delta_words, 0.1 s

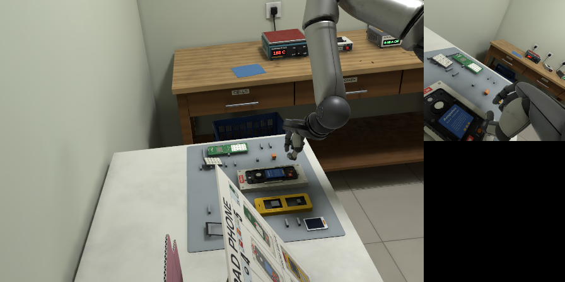R 143 547 845, -36 93 -2, -4 0 100, 8, tips 14 25 90, 15 54 92, 5 36 62, -8 34 55. Base. Camera 1418, -5 50 87, 100 9 0

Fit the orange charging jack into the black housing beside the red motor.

R left 7 down 3 away 44 ccw 1 close 1t500500501i500500500m500500500r500500500 B500500500
